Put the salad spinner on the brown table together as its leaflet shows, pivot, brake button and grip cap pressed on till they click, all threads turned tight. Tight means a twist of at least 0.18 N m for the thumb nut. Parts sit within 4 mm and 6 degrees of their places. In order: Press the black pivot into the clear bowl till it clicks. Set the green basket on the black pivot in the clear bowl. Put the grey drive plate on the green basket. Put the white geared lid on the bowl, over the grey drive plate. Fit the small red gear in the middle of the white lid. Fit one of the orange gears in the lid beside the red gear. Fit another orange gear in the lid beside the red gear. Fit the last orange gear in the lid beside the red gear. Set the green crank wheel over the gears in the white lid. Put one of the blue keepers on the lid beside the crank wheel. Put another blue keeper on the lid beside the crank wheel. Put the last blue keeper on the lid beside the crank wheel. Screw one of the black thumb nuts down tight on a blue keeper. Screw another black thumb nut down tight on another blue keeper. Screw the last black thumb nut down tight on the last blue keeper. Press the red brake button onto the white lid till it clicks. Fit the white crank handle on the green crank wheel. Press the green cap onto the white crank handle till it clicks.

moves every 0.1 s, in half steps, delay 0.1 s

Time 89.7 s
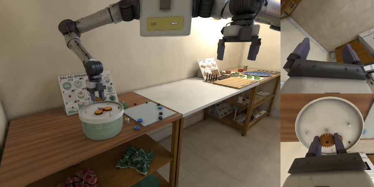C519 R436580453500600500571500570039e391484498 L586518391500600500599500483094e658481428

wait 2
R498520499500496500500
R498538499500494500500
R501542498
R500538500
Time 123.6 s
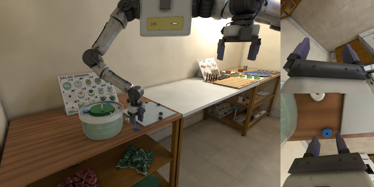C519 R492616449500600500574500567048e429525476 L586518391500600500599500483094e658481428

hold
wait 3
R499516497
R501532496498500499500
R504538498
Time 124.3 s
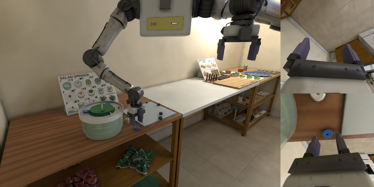C519 R492620449500600500574500567048e431527476 L587518391500600500599500483094e658481428

R500534500
R500526500
R500518500e509504494
hold
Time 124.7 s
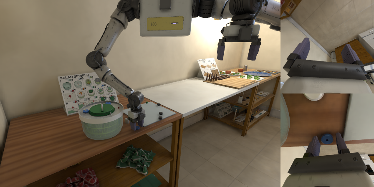C519 R492625449500600500574500567048e434529476 L586518391500600500599500483094e658481428

hold
R500500500
R500500500500500500460
R500500500500500500460
R500500500500500500460
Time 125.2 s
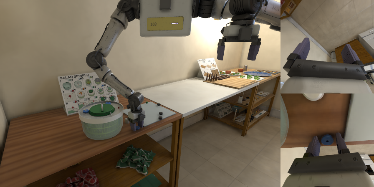C519 R492625449500600500574500567048e434529476 L586518391500600500599500483094e658481428

hold
R500500500500500500460
R500500500500500500463
hold
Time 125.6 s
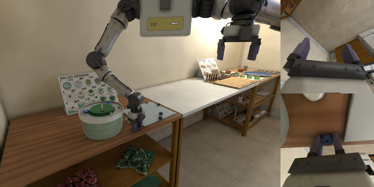C519 R492625449500600500574500567033e434529476 L586518391500600500599500483094e658481428

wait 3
R500474500
R500446500
R498420499
R500402500
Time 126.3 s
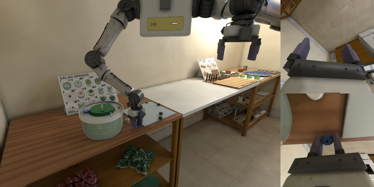C519 R493615449500600499574500567033e429525476 L586518391500600500599500483094e658481428

R500394500e457460488
R496392499
R486396493
R470406484502498501500
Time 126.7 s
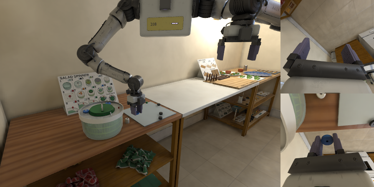C519 R492595449500600499574500567033e419516474 L586518391500600500599500483094e658481428

R441436470502496501500
R416466457500494500500
R402484453500492500500
R403488451500492500500
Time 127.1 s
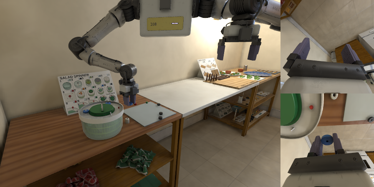C519 R475582440500600500571500571033e408505476 L586518391500600500599500483094e658481428

R415490454e466452508
R430492464500496500500
R451494476
R471496485
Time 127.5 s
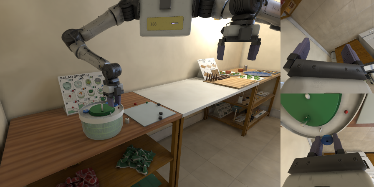C519 R460581433500600500568500573033e403497477 L586518391500600500599500483094e658481428

R488498492499498502500
hold
R499500502500500500500
hold
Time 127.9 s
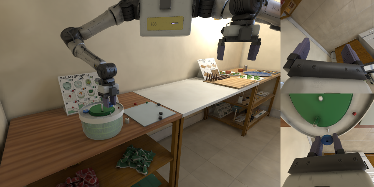C519 R458580432500600500568500573033e402496478 L586518391500600500599500483094e658481428

hold
hold
hold
R500518500
R500536500
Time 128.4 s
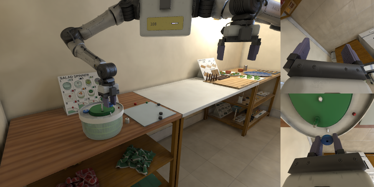C519 R458582432500600500568500573033e403497478 L586518391500600500599500483094e658481428

R503540499
R502532501
R500528500
R500526500
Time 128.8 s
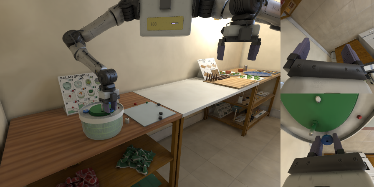C519 R458589432500600500568500573033e405501477 L586518391500600500599500483094e658481428

R500524500
R500520500
hold
R500502500
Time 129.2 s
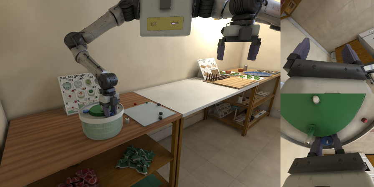C519 R458593432500600500568500573033e406503477 L586518391500600500599500483094e658481428

hold
hold
R500502500502500501510
R500502500502500501507
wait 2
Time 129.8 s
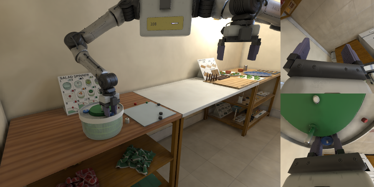C519 R458593432500600500568500573036e407503476 L586518391500600500599500483094e658481428

hold
hold
R500500500
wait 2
R500474500
R504450505500502500500
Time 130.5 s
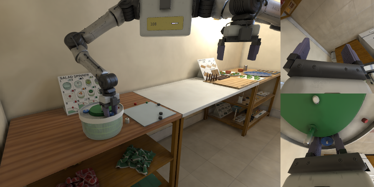C519 R459591432500600500568500573040e406502477 L587518391500600500599500483094e658481428

R520448528500508500500
R543466558500516500500
R558494578500522500500e501518520
R565518585500524500500
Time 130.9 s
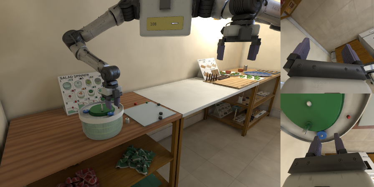C519 R464584440499600500574500567040e404502480 L586518391500600500599500483094e658481428

R567528587500524500500
R566528588501524498500
R566528588501524498500
R566530588500526500500
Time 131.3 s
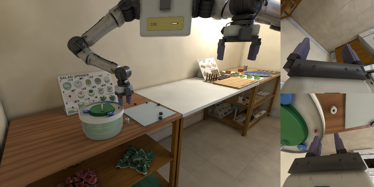C519 R480590461500600500586500551040e409512487 L586518391500600500599500483094e658481428

R567530587500524500500e539554531
R565528585500524500500e542552534
R565528585500524500500e544552542
R566528588500524500500e549552548
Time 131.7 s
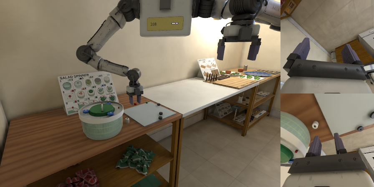C519 R493595477500600500593500536040e419524495 L586518391500600500599500483094e658481428

R564528587500524500500e550550551
R564528587500524500500e553548553
R564528587500524500500e556544557
R567526587500526500500e559538559
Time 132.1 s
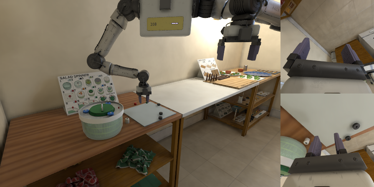C519 R509602499500600500599500516040e430535506 L586518391500600500599500483094e658481428

R566528588500526500500e562532562
R564528587500524500500e561528563
R564528587500524500500e563524564
R564526584500524500500e562520562
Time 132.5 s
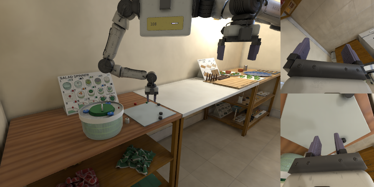C519 R523609518499600500600501497040e444541520 L586518391500600500599500483094e658481428

R556522574500520500500e558512554
R547520563500516500500e549508545
R533514544498512499500
R521508526499508497500
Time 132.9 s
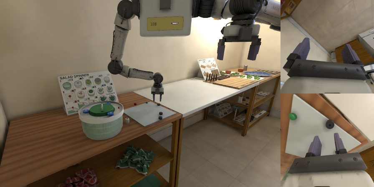C519 R533613531499600500599501485040e455543530 L586518391500600500599500483094e658481428

R509504511501504498500
hold
hold
hold
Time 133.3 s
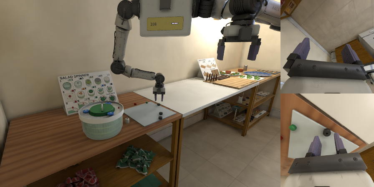C519 R535614533500600500598500482040e456543531 L586518391500600500599500483094e658481428

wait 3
R499502502500510500500
R499506502500522500500
R499508502499528502500
R500508500499530502500
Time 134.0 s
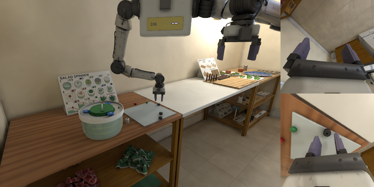C519 R534615533500600500595500469040e457543534 L586518391500600500599500483094e658481428

R500508500500530500500e503498514
R499510502500528500500e502498511
R497520501500520500500
R502532501500512500500
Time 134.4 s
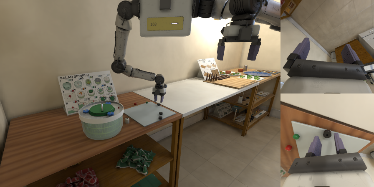C519 R534617533499600500588501452040e458542537 L586518391500600500599500483094e658481428

R500532500500506500500
R500524500
R499514502
hold
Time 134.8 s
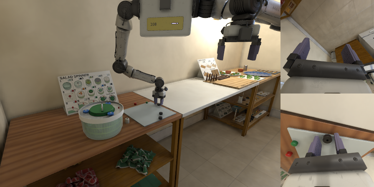C519 R534623533499600500586501449040e460543537 L586518391500600500599500483094e658481428

hold
R500500500500500500460
hold
hold
hold
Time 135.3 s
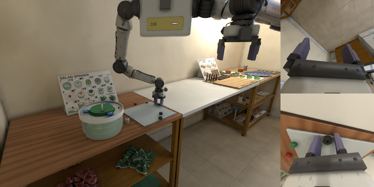C519 R534623533500600500586500449031e460543537 L586518391500600500599500483094e658481428

hold
hold
hold
hold
R497476498
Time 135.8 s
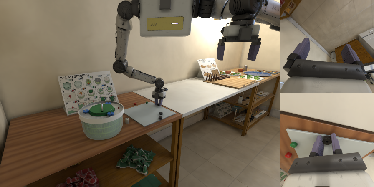C519 R534623533500600500586500449025e460543537 L586518391500600500599500483094e658481428

R490452490500496500500
R468442473500480500500e450492478
R445442453500464500500e429490454
R428450439500456500500e420486440
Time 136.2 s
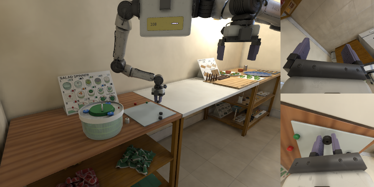C519 R528611528500600500592500461025e450541533 L587518391500600500599500483094e658481428

R422458437500452500500e418480435
R421462434500450500500e418474432
R422462433499450502500e422468433
R420462433499450502500e422460433
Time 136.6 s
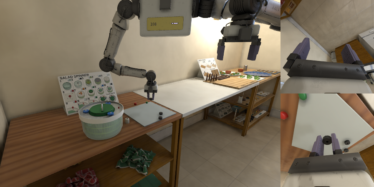C519 R511602514500600500600500497025e432535519 L586518391500600500599500483094e658481428

R421462434500450500500
R421462434502452501500
R421462434502452501500
R421462434500450500500
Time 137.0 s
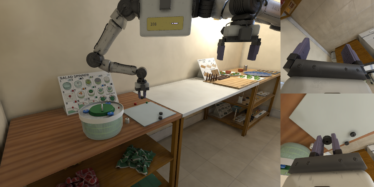C519 R494594500500600500594500533025e416524507 L586518391500600500599500483094e658481428

R420464433500450500500
R420470433500452500500e440424457
R420474433500450500500
R418478432500448500500
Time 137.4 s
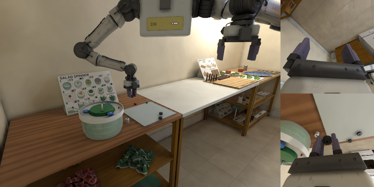C519 R479588487500600500579500562025e403508498 L586518391500600500599500483094e658481428

R418482432502448501500
R418488432500450500500
R419490430500448500500
R416492431499448502500
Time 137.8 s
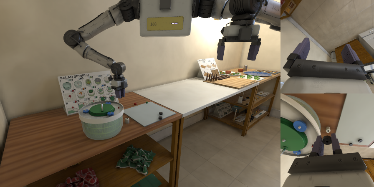C519 R461584473500600500549500587025e395493495 L586518391500600500599500483094e658481428

R416492431499448502500
R416490431500448500500
R416490431500448500500
R418490432500448500500e491462484
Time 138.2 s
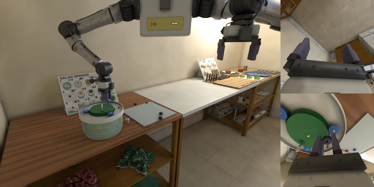C519 R443582458500600500513500599025e391483493 L586518391500600500599500483094e658481428

R420492433502448501500
R427492441501454503500
R441494452499462502500
R459496467500474500500
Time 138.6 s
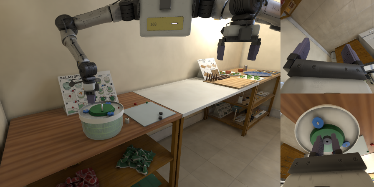C519 R425581443499600500474500597025e391477490 L586518391500600500599500483094e658481428

R476496479500484500500
R490498490
R497500498
hold
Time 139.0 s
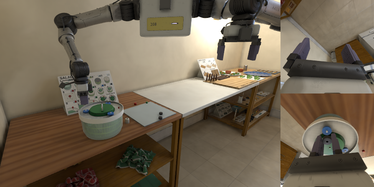C519 R422580440500600500467500595025e391477489 L586518391500600500599500483094e658481428

hold
R500500500500498500500
hold
hold
R501516498
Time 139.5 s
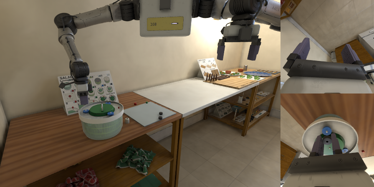C519 R422580440500600500467500594025e391477489 L586518391500600500599500483094e658481428

R504530498501500498500
R506534499
R500528500
R499522502
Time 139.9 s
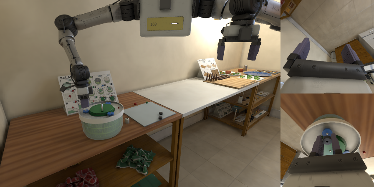C519 R422587440500600500467500594025e392480486 L586518391500600500599500483094e658481428

R500516500
hold
R500502500
hold
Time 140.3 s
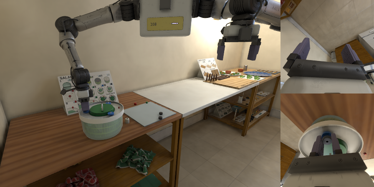C519 R422589440500600500467500594025e393481486 L586518391500600500599500483094e658481428

hold
R500502500500544500500
R500504500500588500500e501506506
R498504499500606500500
R498502499500606500500
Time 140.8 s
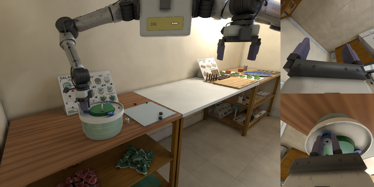C519 R422589440501600500527500596025e393482487 L586518391500600500599500483094e658481428

R500502500500606500500
R500504500502608501500
R500504500502606501500
R498504499500606500500e501508506
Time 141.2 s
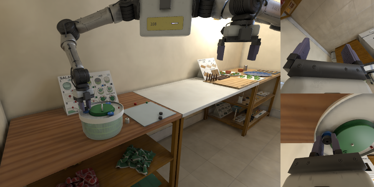C519 R422589440500600500587500549025e393485490 L586518391500600500599500483094e658481428

R498504499500606500500
R498502499500606500500
R500504500500606500500
R499504502500606500500
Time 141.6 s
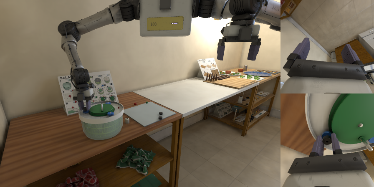C519 R422589440500600500598500482025e393487492 L586518391500600500599500483094e658481428

R499504502500606500500e502510508
R499502502500608500500
R499502502500608500500
R499504502500606500500
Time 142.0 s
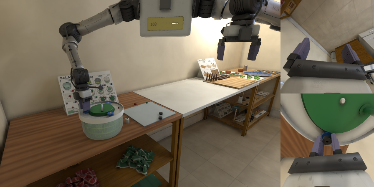C519 R422589440500600500548500412025e393489495 L586518391500600500599500483094e658481428

R499504502500604500500e501506506
R499504502502606501500
R499504502502606501500
R501502503500598500500
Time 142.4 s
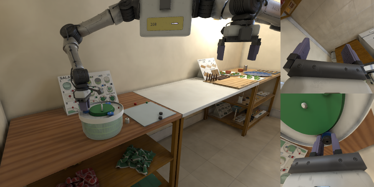C519 R422589440500600500472500404025e394491496 L586518391500600500599500483094e658481428

R501502503500562500500
R501502503500522500500
hold
hold
